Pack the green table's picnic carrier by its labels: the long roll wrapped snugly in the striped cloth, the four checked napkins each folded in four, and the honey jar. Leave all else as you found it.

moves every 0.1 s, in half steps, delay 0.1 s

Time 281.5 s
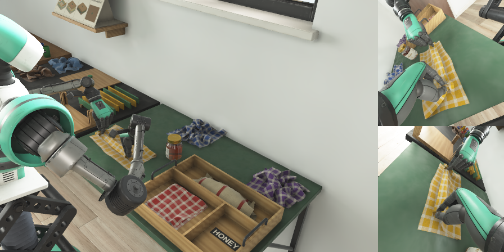C532 R446710532502600498445503584000t515541625i517553626m507545563r490543556l478542551e462674432 L412709573499600501428498570000t516460623i517445624m507455563r490458556l478458551e317672572

R492504494480498486500 L495504489509500508500
R493506493479496485500 L496504488510500510500
R493506493477496484500 L498506489509500511500
R492508494477496484500 L498508489509502511500
R493508495479496485500 L497510491509502511500
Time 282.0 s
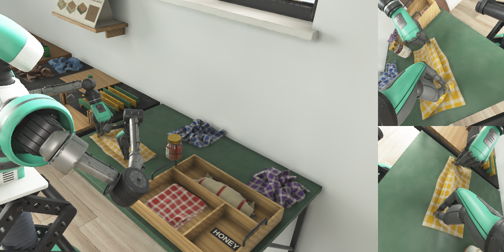C532 R445712530513597482444522580000t515541625i517553626m507545563r490543556l478542551e464673439 L411711570491599509429488569000t516460623i517445624m507455563r490458556l478458551e319672572

R495512497479496485500 L497512491509500511500
R495514497479496485500 L497514491511500512500
R495514497482496488500 L497512493510500510500
R497510498487498491500 L499508497508500506500
L499504497
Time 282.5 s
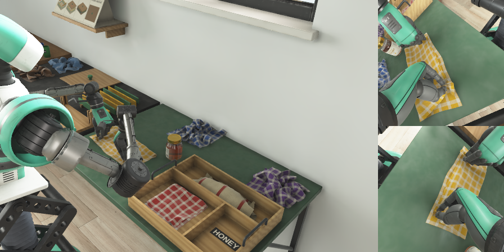C532 R443715528527589464446545571000t515541625i516554626m507545563r490543556l478542551e463672449 L410714568481596518431474568000t516460623i517445624m507455563r490458556l478458551e322672573

hold
hold
hold
R499502494500498500500 L496502499
R497504493 L494502498
R497502493
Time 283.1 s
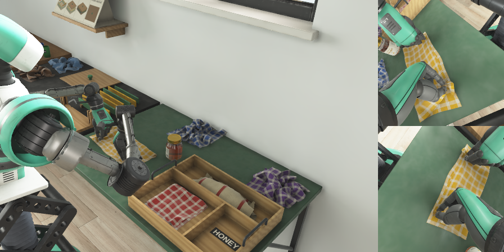C532 R443715528529588463446547570000t515541625i516554626m507545563r490543556l478542551e463672450 L410715568480596519432473568000t516460623i517445624m507455563r490458556l478458551e322672572

hold
L497500501
hold
Rt502519492 Lt501488496
R502500497t501511495i502487495m500500502r500499502l500499501 L498498503t500494498i501507498m500500502r500500502l500501501
R503500495t501496499i500502499m500498507r500499504l501498505 L497498505t499506500i499496500m500501507r500501504l501503503
R505502493t501486500i499512499m500500508r500499506l500499506 L494498508t499514501i498488501m500500507r500501506l501502507
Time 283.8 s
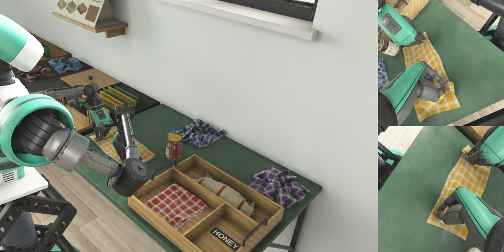C532 R443715527529588463446547570000t515541625i516554626m507545563r490542556l478542551e463672450 L409715567481596519432473568000t516460623i517445624m507455563r490458556l478458551e321672572

R505502493t501485500i499514499m499501507r500499505l501498507 L493500507t499515502i498488501m500501509r500501504
R503500495t500487500m500500502r500500502 L495500504i499490501l500500504
R503498495500502500500t500495500i499507500m500500502r500500502 L495498504r500500502l500500502
R503500495i499506501m500500502r500500502l500500501 L495498504t500501500
R503502495l500500501 L495500504r500500502l500500501
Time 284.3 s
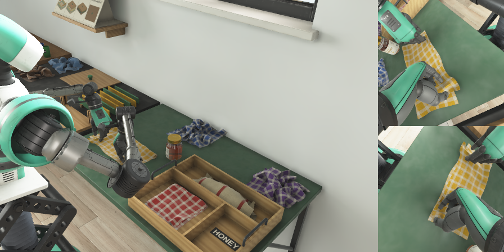C532 R444716526529588463446547570014t515526624i516565625m507544571r490541563l479539559e463672448 L408715569481596519432473568016t515475625i515432625m507457574r490459562l479461558e320671573

R503502495i499505501m500500502r500500502 L495500504r500500502
R505502496 L497500505
Rm500499501r500499501
R502504497r500499501 Lr500501501
Ri499505501
